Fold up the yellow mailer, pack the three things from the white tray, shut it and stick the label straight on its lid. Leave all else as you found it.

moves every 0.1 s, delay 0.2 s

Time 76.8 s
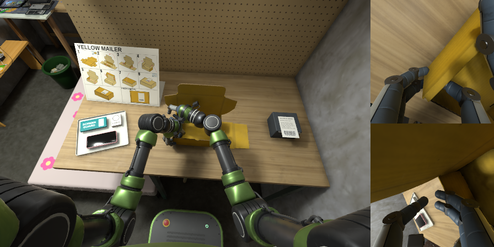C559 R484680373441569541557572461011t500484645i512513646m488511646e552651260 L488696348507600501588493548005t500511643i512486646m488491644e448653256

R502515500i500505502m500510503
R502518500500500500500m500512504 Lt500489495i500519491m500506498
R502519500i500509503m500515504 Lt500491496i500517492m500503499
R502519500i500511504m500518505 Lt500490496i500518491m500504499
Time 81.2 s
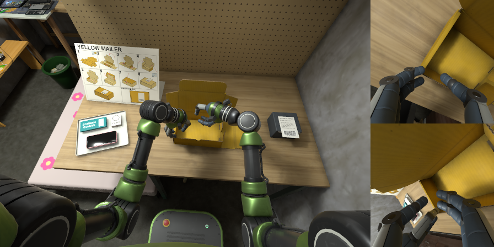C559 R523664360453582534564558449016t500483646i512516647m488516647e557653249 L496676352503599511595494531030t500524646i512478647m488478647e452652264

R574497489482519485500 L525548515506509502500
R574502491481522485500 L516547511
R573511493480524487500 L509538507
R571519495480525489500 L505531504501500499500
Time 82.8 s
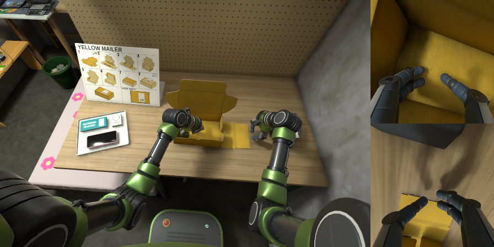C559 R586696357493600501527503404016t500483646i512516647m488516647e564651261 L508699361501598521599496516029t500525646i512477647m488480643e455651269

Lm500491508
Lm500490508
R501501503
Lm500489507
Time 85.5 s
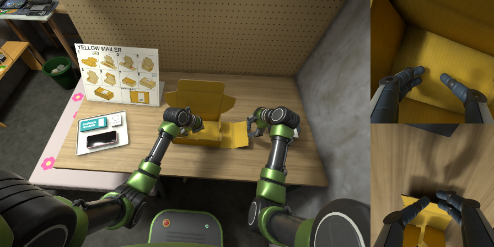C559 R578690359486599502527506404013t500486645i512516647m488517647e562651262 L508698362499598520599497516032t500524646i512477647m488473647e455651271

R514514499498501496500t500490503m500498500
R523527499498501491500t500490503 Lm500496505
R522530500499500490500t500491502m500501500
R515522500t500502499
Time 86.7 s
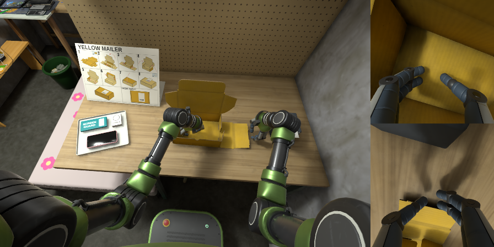C559 R585697358493600501527503404016t500483645i512516647m488516647e563651261 L508699362500598520599497516030t500524646i512477647m488475646e455651270

R490496502501500511500 L498520498
R489491502501500521500 Lm500493506
R486489502502499528500t500497501 Lm500493506
R482490501502499530500t500496502 Lm500493506
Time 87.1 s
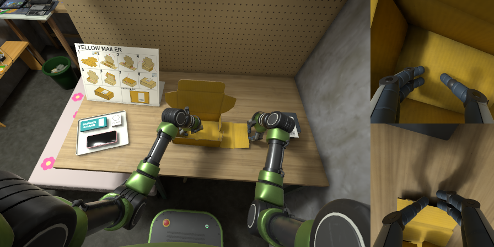C559 R582698359490599502525504403013t500486644i512516647m488517647e563651261 L507699362500598521599497516029t500524646i512477647m488478646e454651270

R475498501502499526500t500494503 Lm500493506
R469507501501499519500t500493504m500498500
R468512503500499511500t500492503
R465518502498498505500t500490504 Lm500491506
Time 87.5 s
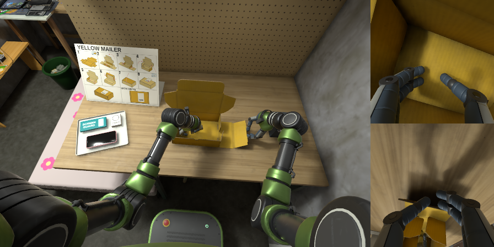C559 R576694359459591506522516404011t500488644i512516647m488517647e565651262 L506699362500598521599497516029t500524646i512477647m488478646e454651270

R475504505499499500500t500494502
R485491504500499498500 Lm500488507
R487480503499500494500t500497500 Lm500487507
R484476502499499490500t500497500 Lm500487507
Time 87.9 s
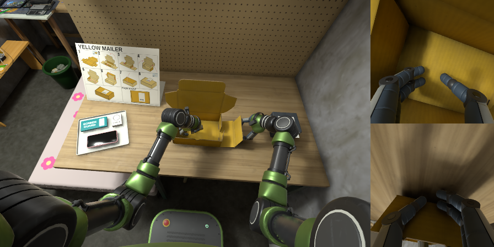C559 R568696359454589505522516404018t500481647i512516647m488516647e564651260 L507699361500598521599496516028t500524646i512477647m488480645e455651269

R477472503499498486500t500498500 Lm500487507
R471470504500495484500
R464471505501489484500t500499500 Lm500487507
R460475506503484487500 Lm500486507
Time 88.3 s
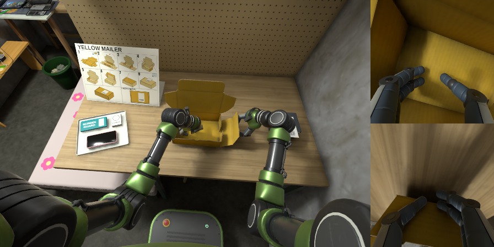C559 R563689360463593504524514404018t500481646i512516647m488516647e562651260 L507699362500598521599496516029t500524646i512477647m488479646e454651269

R457483507504479491500t500501500
R458491507504478496500t500501500 Lm500485507
R470496505503484499500t500501499 Lm500484507
hold
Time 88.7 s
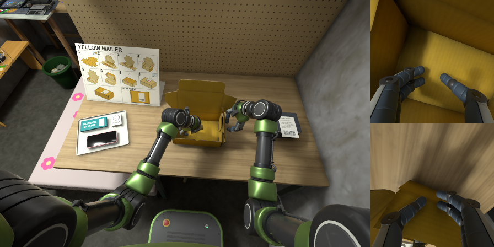C559 R551680361479598502541511410018t500481646i512516647m488516647e559651262 L507699362500598521599496516028t500524646i512477647m488479646e455651269

hold
Rt500497501 Lm500484506
hold
Rt500496502 Lm500483506
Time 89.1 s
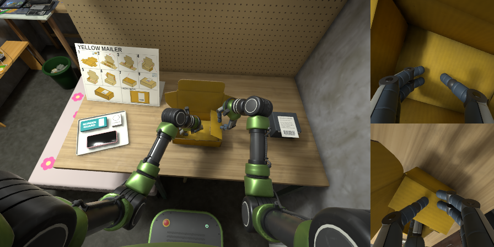C559 R543679362480598503554513417014t500485644i512516647m488516647e558651264 L507699362500598521599496516029t500524646i512477647m488479646e455651269

R500499502t500486502i500509500m500509500
R503492502499501500500t500478501i500514500m500514500 L498520498
R510489502498505501500t500477501 Lm500483506
R521490500497511502500t500482500
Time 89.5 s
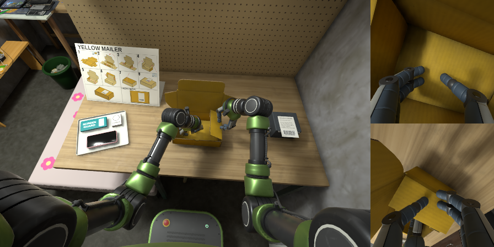C559 R543678362479598502554513417017t500483645i512517647m488517647e558651264 L507699362500598521599496516029t500524646i512477647m488478646e455651269

R530493499496516503500 L498519498
R535495498496518503500
R539500496498513504500t500499500
R543507493502503504500t500502500
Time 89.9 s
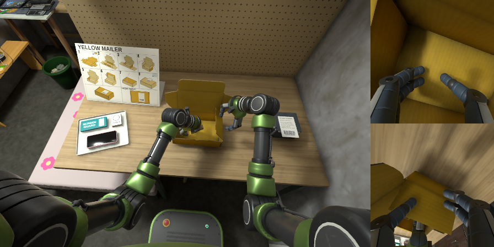C559 R549675362478597502545512411052t500460646i512530647m488529647e559651265 L507699362501598521599496516029t500524646i512477647m488478646e455651269

R543514489508490503500t500505500 Lm500482507
R538517487514478503500t500508500
R529518485519470504500t500508500 L498519498500500499500m500482506
R522518484522465506500
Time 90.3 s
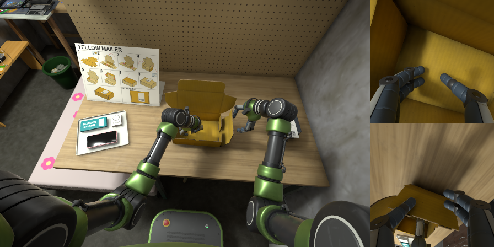C559 R565677359472596506541518411051t500462646i512530647m488530647e563651261 L507699362501598521599496516029t500524646i512477647m488478646e455651269

R516518484523463509500 Lm500481506
R513517485523461512500
R510516486521464513500t500501500
R507513488517469513500
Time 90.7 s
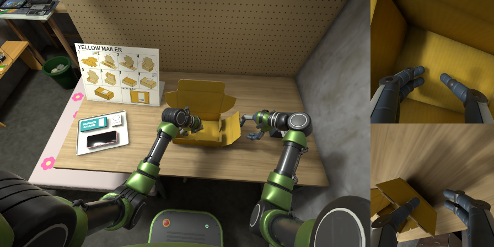C559 R571682353462591515567538436045t500468646i512530647m488530647e565651259 L507699362500598520599497516029t500524646i512477647m488478646e455651270

R504510492512478511500 Lm500481506
R502505496
hold
hold
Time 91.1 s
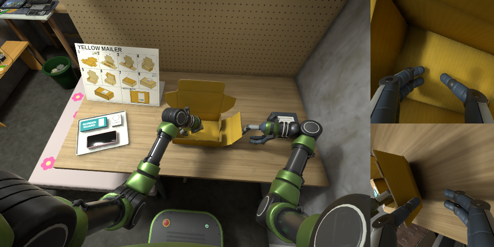C559 R574687348442579517576561478044t500469646i512530647m488530647e571649265 L507699362500598520599497516029t500524646i512477647m488477646e455651269

hold
hold
R499501502500500500500
R496501502
R483502503501500503500
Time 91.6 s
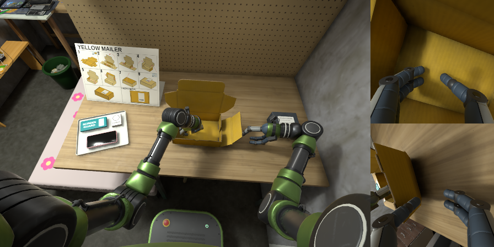C559 R574687348440579516576562480044t500469646i512530647m488530647e572649265 L507699362500598520599497516029t500524646i512477647m488477646e455651270

R468503504502500507500
R461504504502500510500
R461503504503500511500
R465501503502500509500
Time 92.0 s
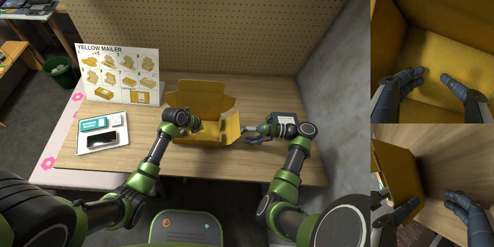C559 R566687349435574517572567481044t500469646i512530647m488530647e569650263 L507699362500598520599497516029t500524646i512477647m488477646e455651270

R467499503502500507500
R470497504501500503500
R470497504500500498500
R471496504498500493500
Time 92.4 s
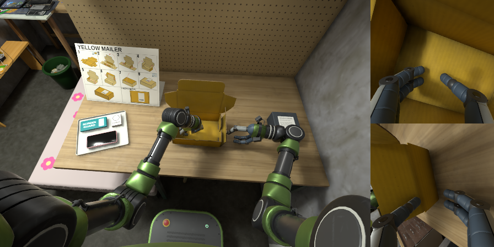C559 R554687350429568519566573483043t500469645i512530647m488530647e566651261 L507699362500598520599497516029t500524646i512477647m488477646e455651270

R472496504497500489500t500499500
R473498504496500486500t500496501
R475502504496500484500t500496501
R480507504499498481500t500497501
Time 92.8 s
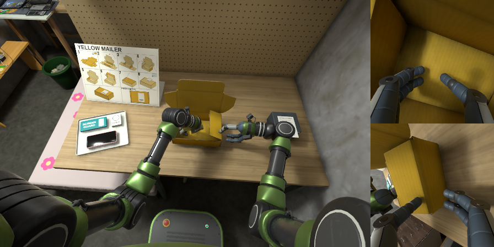C559 R545685351437576517573566481042t500470645i512530647m488530647e562652258 L507699362500598520599497516030t500524646i512477647m488477646e454651270

R485511502503495479500
R490515502506494478500
R493517501509494478500
R494519501510493478500
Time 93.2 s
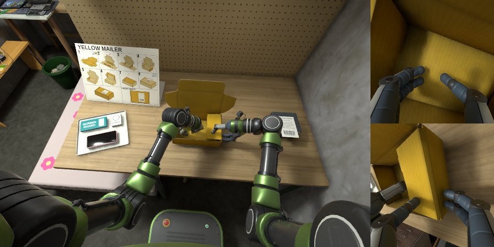C559 R540687351453587516585550484045t500468646i512530647m488530647e560652257 L507699362500598520599497516029t500524646i512477647m488477646e455651270

R495518501510493479500
R497513501508495485500t500501500
Rt500502500
hold
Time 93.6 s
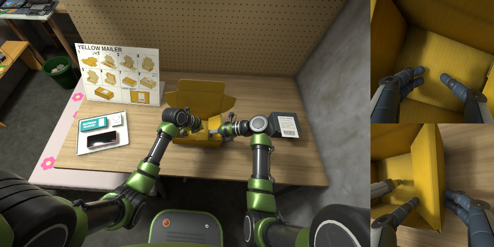C559 R539693351474594524596528496047t500467646i512530647m488531647e558653253 L507699362500598520599497516029t500524646i512477647m488478646e455651270

R500502502500500499500
Rt500502499
Rt500503499
R500503502501500497500t500501500i500494500m500494500
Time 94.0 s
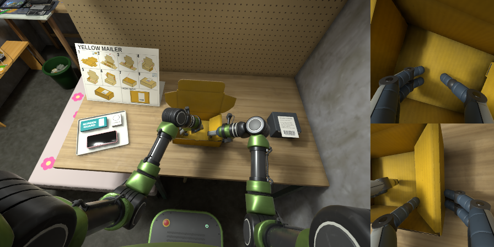C559 R539694351478594526597524498045t500468646i512530647m488530647e558653252 L507699362500598520599497516029t500524646i512477647m488478646e455651270

R501506502504500491500t500505499i500495499m500496499
R502507502507500487500t500515496i500488497m500488497
R502507502507501486500t500526491i500483494m500483494 Lm500481506
R503505502507500490500t500525491i500481494m500482495
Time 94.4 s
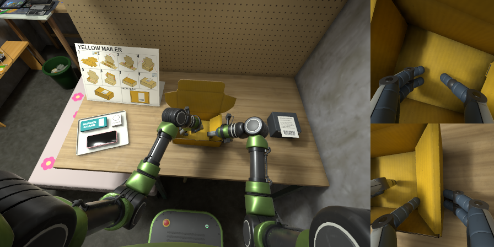C559 R539695351483594528598518498040t500470645i512527647m488527646e557653251 L507699362500598520599497516029t500524646i512477647m488478646e455651270

R503504502507499494500t500520492i500479493m500480494
R503502502507498498500t500512496i500479493m500481494
R504502502506498499500t500513496
R504502503t500514495m500483495 Lm500480506
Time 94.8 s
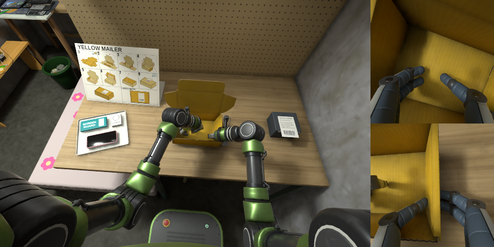C559 R541696352494593537600507499017t500485641i512520645m488518644e557653247 L507699362500598520599497516029t500524646i512477647m488478646e455651270

R504503503t500516494i500482493m500485495
R504503504
hold
hold
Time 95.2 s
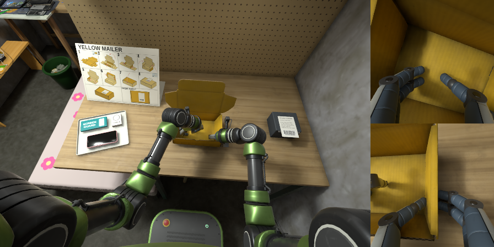C559 R542696352493591540600507501016t500483642i512517645m488516644e557653245 L508699362500598521599496516029t500524646i512477647m488478646e455651270

Lm500479506
hold
Lm500478506
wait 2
R504501503501500507500
R505500503502500514500
R506499503502500519500 Lm500477506
R506498503502500519500
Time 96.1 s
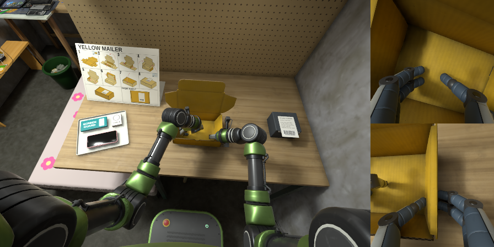C559 R542696352491591540600509501016t500483642i512517645m488516644e557653245 L508699362500598521599496516029t500524646i512477647m488478646e455651270

R504498504502500514500t500520492i500487495m500488496
R503498504t500523490i500486495m500487496
hold
Rt500522490i500485494m500486495
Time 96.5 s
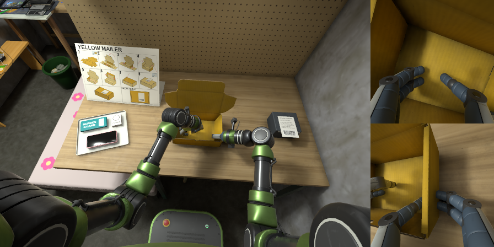C559 R543696351472586542595530502015t500482644i512514644m488514644e557653245 L507699362500598520599496516029t500524646i512477647m488478646e455651270

R500499503500500494500t500521490i500484494m500485495
R499499503499500487500
R498500503499500482500t500519491i500484493m500485494
R497500504499500482500t500517492i500483493m500484494
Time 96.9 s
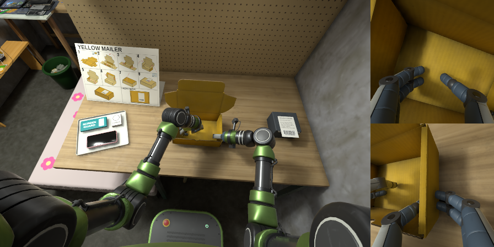C559 R543696352474587542596527502008t500487642i512512644m488513644e557653244 L507699362500598520599496516029t500524646i512477647m488477646e455651270

R497500503499500487500t500513495i500485494m500486495
Rt500514494i500484493
R499500503t500515494i500482492m500485494 L497519497500500498500
Rt500516493i500481491m500484493
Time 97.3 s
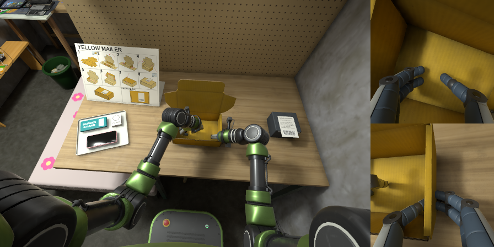C559 R543696352491591541600510502004t500490641i512512645m488511644e557653244 L507699362500598521599497516030t500524646i512477647m488477646e455651270

hold
hold
L497510498t500494500i500505500m500499503
L497500498m500503502
L497488498t500494500i500505500m500504501
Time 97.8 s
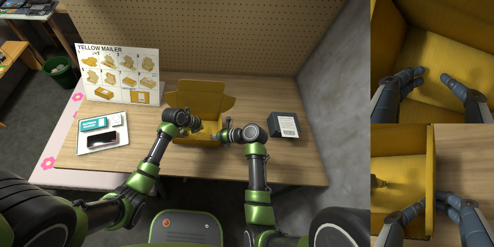C559 R543696352492591541600508501004t500490642i512512645m488511645e557653244 L507699362500598521599496516030t500524646i512477647m488477646e455651270

L499474497t500496500i500505500m500504501
L499454495t500497499i500502499m500503499
L502440493501500497500t500493497i500506498m500506498
Rt500514494i500483492m500485494 L516441498499502487500t500499500i500501500m500503500
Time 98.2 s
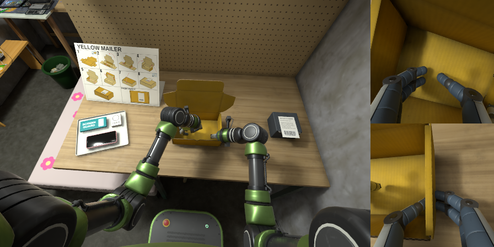C559 R543696351492591541600508502004t500490642i512511645m488511645e557653243 L507693360501598520599495516017t500517646i512483647m488482647e454651267

Rt500509497i500487495m500490496 L532451506498503476500t500501501
L547469513497501466500
L555484517498496460500
Rt500512495i500485493m500488495 L561496517500490459500t500501500
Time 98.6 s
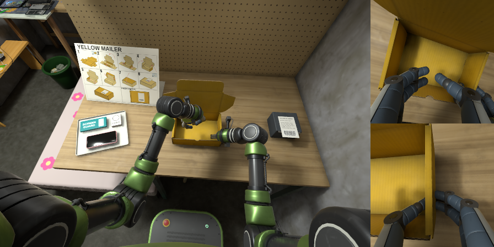C559 R542696351492591541600508502004t500489643i512511645m488511645e557653243 L512676360514597520597483514012t500514645i512485646m488485647e455650270

Rt500515493i500483492m500486494 L563504514501485462500
Rt500517491i500481490m500484492 L557509509501485471500
Rt500515493i500483491m500486493 L547512505502487481500
Rt500509497i500487494m500490496 L535512502502492489500
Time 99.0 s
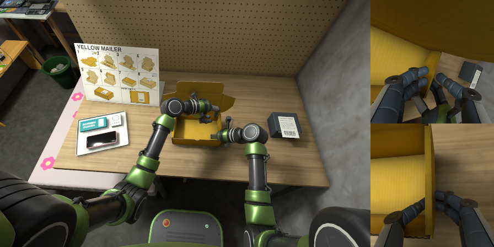C559 R543696351492591541600508502004t500489643i512511645m488510645e557653243 L534672366555581522578441522014t500516646i512485647m488485647e456650271

L526511499501495495500
Rt500512495i500485493m500488495 L515507498
Rt500515493i500484492m500486494 L507503498501499499500
Rt500518491i500482491m500484492
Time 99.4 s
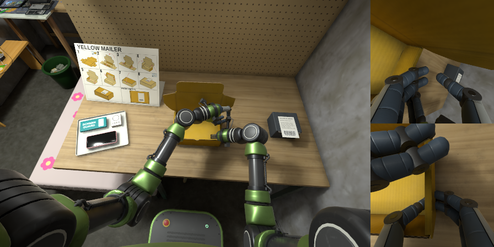C559 R542696351492591541600508502004t500489643i512511645m488510645e557653243 L548675368565570530564429529014t500516646i512485647m488485647e458650270

hold
Ri500481490m500483492 L500500499500500500500
hold
hold
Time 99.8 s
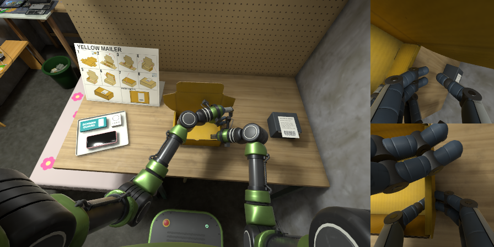C559 R542696351492591541600508502004t500489643i512511645m488510645e557653243 L550676367565570531563428529014t500516646i512485647m488485647e459650270

hold
hold
hold
L499498499
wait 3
L495505503500498500500
